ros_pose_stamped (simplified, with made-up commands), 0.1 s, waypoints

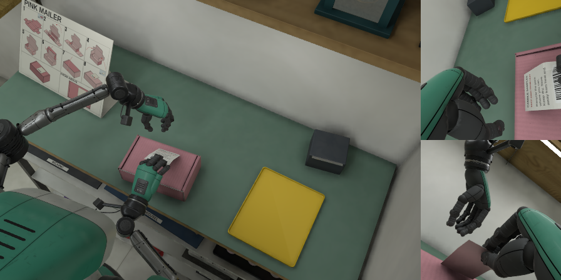R 479 40 148, 87 3 -49, 49 2 87, 0, tips 15 40 124, 20 51 126, 4 52 126, -12 46 121, -28 48 110. L 585 92 154, -4 7 -100, -54 84 8, 25, tips 15 -27 125, 21 -67 126, 4 -67 125, -12 -68 121, -28 -69 109. Base. Camera -11 -346 1208, 50 21 -84, 40 -91 1
right_pose: {position: {x: 0.4787, y: 0.0396, z: 0.1481}, orientation: {x: 0.600, y: 0.623, z: 0.360, w: 0.351}}
right_gripper: {position: 0.0000}
right_thumb: {thumb_x: 0.0149, thumb_y: 0.0403, thumb_z: 0.1240}
right_index: {index_x: 0.0202, index_y: 0.0505, index_z: 0.1255}
right_middle: {middle_x: 0.0039, middle_y: 0.0522, middle_z: 0.1255}
right_ring: {ring_x: -0.0122, ring_y: 0.0465, ring_z: 0.1208}
right_little: {little_x: -0.0277, little_y: 0.0485, little_z: 0.1095}
left_pose: {position: {x: 0.5846, y: 0.0921, z: 0.1543}, orientation: {x: 0.283, y: -0.958, z: -0.041, w: 0.009}}
left_gripper: {position: 0.0252}
left_thumb: {thumb_x: 0.0151, thumb_y: -0.0267, thumb_z: 0.1245}
left_index: {index_x: 0.0206, index_y: -0.0666, index_z: 0.1258}
left_middle: {middle_x: 0.0042, middle_y: -0.0671, middle_z: 0.1253}
left_ring: {ring_x: -0.0124, ring_y: -0.0675, ring_z: 0.1213}
left_little: {little_x: -0.0277, little_y: -0.0693, little_z: 0.1094}
base: {forward: 0.0000, left: 0.0000, turn_left: 0.000}

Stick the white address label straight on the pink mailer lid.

right_pose: {position: {x: 0.4787, y: 0.0396, z: 0.1321}, orientation: {x: 0.600, y: 0.623, z: 0.360, w: 0.351}}
right_gripper: {position: 0.0008}
right_thumb: {thumb_x: 0.0160, thumb_y: 0.0513, thumb_z: 0.1200}
right_index: {index_x: 0.0205, index_y: 0.0468, index_z: 0.1243}
right_middle: {middle_x: 0.0043, middle_y: 0.0487, middle_z: 0.1239}
right_ring: {ring_x: -0.0121, ring_y: 0.0462, ring_z: 0.1206}
right_little: {little_x: -0.0277, little_y: 0.0493, little_z: 0.1095}
left_pose: {position: {x: 0.5846, y: 0.0923, z: 0.1552}, orientation: {x: 0.288, y: -0.957, z: -0.038, w: 0.011}}
left_thumb: {thumb_x: 0.0141, thumb_y: -0.0258, thumb_z: 0.1233}
left_index: {index_x: 0.0206, index_y: -0.0666, index_z: 0.1259}
left_middle: {middle_x: 0.0037, middle_y: -0.0674, middle_z: 0.1248}
left_ring: {ring_x: -0.0124, ring_y: -0.0676, ring_z: 0.1212}
left_little: {little_x: -0.0277, little_y: -0.0694, little_z: 0.1094}
base: {forward: 0.0000, left: 0.0001, turn_left: -0.001}
